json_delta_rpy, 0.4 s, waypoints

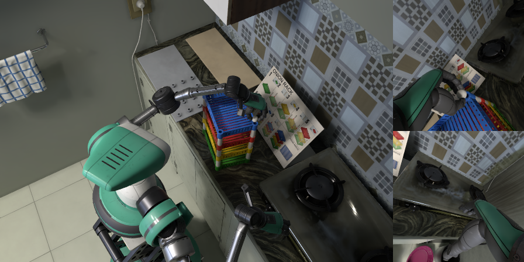R 341 -430 1142, 0 1 -100, 86 -51 0, 96, tips 15 -12 123, 21 106 124, 4 106 125, -13 107 122, -28 104 102. L 573 -75 1235, 1 2 -100, -85 53 0, 16, tips 16 -33 124, 24 -66 125, 6 -63 124, -10 -42 56, -22 -42 51. Base. Camera -108 -619 2438, 31 44 -84, 80 -60 -1

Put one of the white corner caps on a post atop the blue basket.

{"right": {"position": {"x": 0.0, "y": 1.1, "z": 0.5}}, "left": {"position": {"x": 1.7, "y": -4.0, "z": -4.1}, "rotation": {"roll": -0.7, "pitch": -0.3, "yaw": -0.5}, "grip": 0.01, "thumb": {"thumb_x": 2.3, "thumb_y": -18.7, "thumb_z": -6.2}, "index": {"index_x": -1.7, "index_y": 11.0, "index_z": -3.3}, "middle": {"middle_x": -0.3, "middle_y": 8.4, "middle_z": -3.3}, "ring": {"ring_x": -0.5, "ring_y": 0.5, "ring_z": 0.5}, "little": {"little_x": 0.6, "little_y": 0.8, "little_z": 0.6}}}
